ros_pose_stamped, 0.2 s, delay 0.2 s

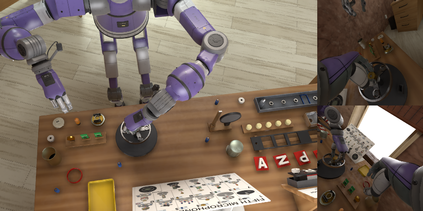R 468 -245 243, 20 7 -98, 92 33 21, 36, tips 15 21 124, 24 72 125, 6 72 125, -10 40 66. L 540 -6 102, 1 1 -100, -13 99 1, 20, tips 17 -29 125, 24 -64 125, 7 -64 125, -10 -43 56. Base. Camera 988 -13 1147, -45 10 -89, 16 99 3
right_pose: {position: {x: 0.4676, y: -0.2449, z: 0.2432}, orientation: {x: 0.572, y: 0.813, z: 0.087, w: 0.063}}
right_gripper: {position: 0.0359}
right_thumb: {thumb_x: 0.0152, thumb_y: 0.0212, thumb_z: 0.1241}
right_index: {index_x: 0.0236, index_y: 0.0722, index_z: 0.1254}
right_middle: {middle_x: 0.0060, middle_y: 0.0721, middle_z: 0.1253}
right_ring: {ring_x: -0.0097, ring_y: 0.0399, ring_z: 0.0661}
left_pose: {position: {x: 0.5404, y: -0.0059, z: 0.1016}, orientation: {x: -0.064, y: 0.998, z: 0.005, w: 0.003}}
left_gripper: {position: 0.0204}
left_thumb: {thumb_x: 0.0165, thumb_y: -0.0287, thumb_z: 0.1247}
left_index: {index_x: 0.0236, index_y: -0.0643, index_z: 0.1249}
left_middle: {middle_x: 0.0065, middle_y: -0.0639, middle_z: 0.1255}
left_ring: {ring_x: -0.0099, ring_y: -0.0429, ring_z: 0.0557}
base: {forward: 0.0000, left: 0.0000, turn_left: 0.000}

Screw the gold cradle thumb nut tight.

right_pose: {position: {x: 0.4677, y: -0.2454, z: 0.2434}, orientation: {x: 0.572, y: 0.813, z: 0.087, w: 0.063}}
right_gripper: {position: 0.0361}
right_thumb: {thumb_x: 0.0152, thumb_y: 0.0209, thumb_z: 0.1242}
right_index: {index_x: 0.0236, index_y: 0.0719, index_z: 0.1255}
right_middle: {middle_x: 0.0060, middle_y: 0.0723, middle_z: 0.1253}
right_ring: {ring_x: -0.0097, ring_y: 0.0399, ring_z: 0.0654}
left_pose: {position: {x: 0.5420, y: -0.0061, z: 0.1007}, orientation: {x: 0.366, y: 0.931, z: 0.003, w: 0.003}}
left_gripper: {position: 0.0050}
left_thumb: {thumb_x: 0.0135, thumb_y: -0.0437, thumb_z: 0.1197}
left_index: {index_x: 0.0225, index_y: -0.0580, index_z: 0.1231}
left_middle: {middle_x: 0.0065, middle_y: -0.0584, middle_z: 0.1235}
left_ring: {ring_x: -0.0099, ring_y: -0.0430, ring_z: 0.0556}
base: {forward: 0.0001, left: 0.0000, turn_left: 0.000}
